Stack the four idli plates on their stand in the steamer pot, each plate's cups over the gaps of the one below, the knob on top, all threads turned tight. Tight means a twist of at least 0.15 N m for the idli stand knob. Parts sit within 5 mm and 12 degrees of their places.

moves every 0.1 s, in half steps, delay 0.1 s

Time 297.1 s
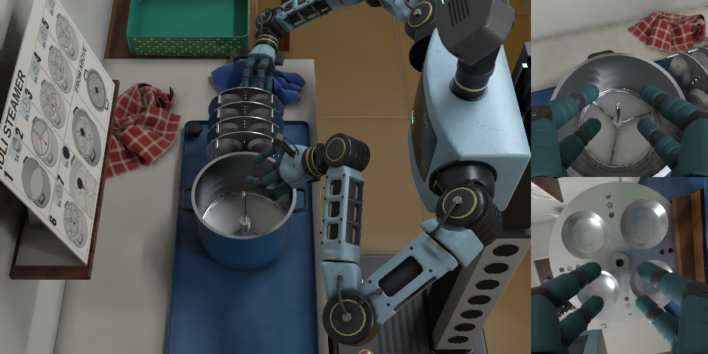C555 R492848557481508402517598505026t519478630i519521630m481520630r481480630e566799605 L497815474427564523530500595036t519526631i519474631m481474631r481526631e539806390

R503502455t500498501i500503501m500503501r500497501
R503502464
R502500476
hold
hold
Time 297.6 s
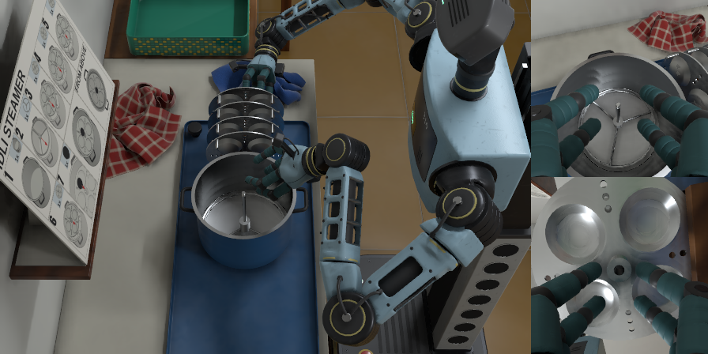C555 R493848551481508402518598505030t519476631i519523631m481523631r481477631e566799605 L497815474427564523530500595036t519526631i519474631m481474631r481526631e539806390

Rt500505500i500496500m500495500r500504500
Rm500495500
Rt500505500i500495500r500505500
Rt500505500i500495500m500495500r500505500
Rt500505500i500496500m500495500r500504500
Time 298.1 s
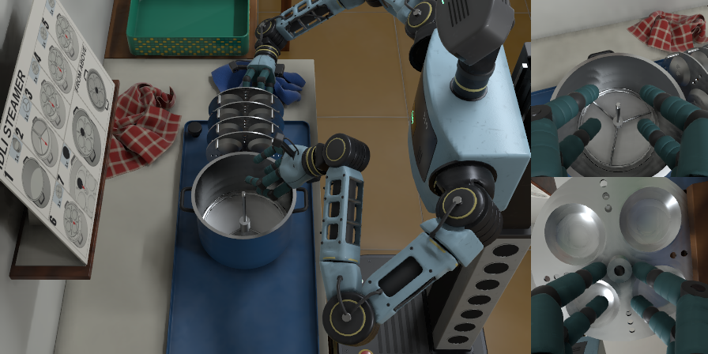C555 R493848551481508402518598505020t519482631i519518631m481518631r481482631e566799605 L497815474427564523530500595036t519526631i519474631m481474631r481526631e539806390

Rt500502500i500495500r500505500
Rt500499500i500501500m500495500r500504500
Rm500495500r500504500
Rr500505500
Rm500495500
